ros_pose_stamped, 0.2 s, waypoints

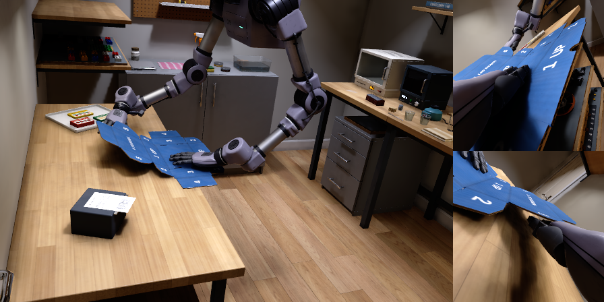R 490 -129 815, 31 29 -91, 19 91 36, 30, tips 55 104 74, 30 144 96, 5 154 101, -20 144 97, -43 119 90. L 220 104 771, 25 -20 -95, -70 63 -32, 33, tips 55 -104 74, 31 -147 92, 5 -158 96, -21 -148 93, -44 -123 85. Base. Camera 652 1407 1485, -36 -84 -40, -93 34 11
right_pose: {position: {x: 0.4903, y: -0.1291, z: 0.8152}, orientation: {x: 0.123, y: 0.968, z: 0.166, w: 0.139}}
right_gripper: {position: 0.0304}
right_thumb: {thumb_x: 0.0552, thumb_y: 0.1038, thumb_z: 0.0742}
right_index: {index_x: 0.0304, index_y: 0.1441, index_z: 0.0963}
right_middle: {middle_x: 0.0050, middle_y: 0.1543, middle_z: 0.1014}
right_ring: {ring_x: -0.0201, ring_y: 0.1444, ring_z: 0.0974}
right_little: {little_x: -0.0435, little_y: 0.1187, little_z: 0.0897}
left_pose: {position: {x: 0.2195, y: 0.1043, z: 0.7706}, orientation: {x: -0.402, y: 0.901, z: -0.145, w: 0.071}}
left_gripper: {position: 0.0333}
left_thumb: {thumb_x: 0.0551, thumb_y: -0.1041, thumb_z: 0.0741}
left_index: {index_x: 0.0308, index_y: -0.1470, index_z: 0.0917}
left_middle: {middle_x: 0.0050, middle_y: -0.1578, middle_z: 0.0962}
left_ring: {ring_x: -0.0205, ring_y: -0.1484, ring_z: 0.0929}
left_little: {little_x: -0.0444, little_y: -0.1226, little_z: 0.0848}
base: {forward: 0.0000, left: 0.0000, turn_left: 0.000}

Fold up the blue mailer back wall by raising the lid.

right_pose: {position: {x: 0.4904, y: -0.1290, z: 0.8159}, orientation: {x: 0.123, y: 0.968, z: 0.166, w: 0.139}}
right_gripper: {position: 0.0299}
right_thumb: {thumb_x: 0.0559, thumb_y: 0.1041, thumb_z: 0.0743}
right_index: {index_x: 0.0303, index_y: 0.1440, index_z: 0.0964}
right_middle: {middle_x: 0.0050, middle_y: 0.1553, middle_z: 0.1005}
right_ring: {ring_x: -0.0198, ring_y: 0.1442, ring_z: 0.0979}
right_little: {little_x: -0.0440, little_y: 0.1203, little_z: 0.0870}
left_pose: {position: {x: 0.2177, y: 0.1037, z: 0.7603}, orientation: {x: -0.404, y: 0.906, z: -0.119, w: 0.053}}
left_gripper: {position: 0.0182}
left_thumb: {thumb_x: 0.0552, thumb_y: -0.1035, thumb_z: 0.0749}
left_index: {index_x: 0.0303, index_y: -0.1420, index_z: 0.0978}
left_middle: {middle_x: 0.0050, middle_y: -0.1478, middle_z: 0.1076}
left_ring: {ring_x: -0.0195, ring_y: -0.1434, ring_z: 0.0989}
left_little: {little_x: -0.0444, little_y: -0.1212, little_z: 0.0853}
base: {forward: 0.0001, left: 0.0000, turn_left: 0.000}
